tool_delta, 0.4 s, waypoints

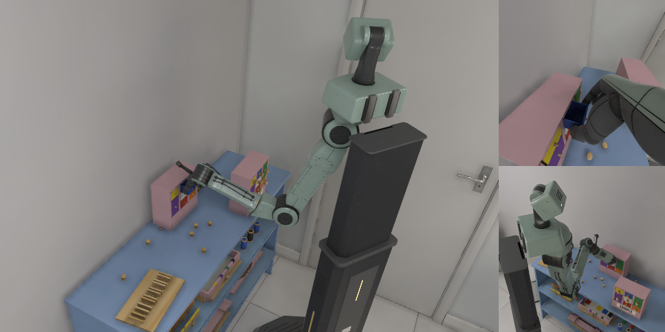R -161 1181 1520, -46 86 23, 46 0 89, 29, tips 20 23 148, 20 88 150, 8 54 75, -13 52 67. Base. Camera 1375, 4 57 82, 100 -8 0

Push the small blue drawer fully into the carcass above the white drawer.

R509500505500500500485t501516497i502484497m500500500r500499500
